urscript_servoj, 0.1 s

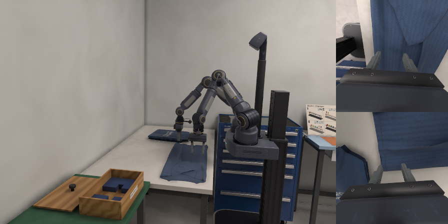R joints -19 58 -23 85 -1 42 7, 538 -149 68, 0 0 -100, 0 100 0, 50. L joints -49 58 -61 124 -123 -34 41, 367 189 82, 0 0 -100, 100 -1 0, 60. Torso joints 572. Base. Camera 277 1792 614, 18 -97 -17, -98 -18 2
servoj([-0.3368, 1.0104, -0.3995, 1.4789, -0.0232, 0.7300, 0.1274]) # right
rq_move(139) # right
servoj([-0.8520, 1.0152, -1.0624, 2.1639, -2.1436, -0.5912, 0.7241]) # left
rq_move(117) # left
set_torso([0.572])
set_base([0.000, 0.000, 0.0000])

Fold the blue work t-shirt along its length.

servoj([-0.3633, 1.0285, -0.3965, 1.4637, -0.0176, 0.7368, 0.1548]) # right
servoj([-0.8513, 1.0147, -1.0623, 2.1642, -2.1434, -0.5910, 0.7232]) # left
set_base([-0.001, -0.014, 0.0001])
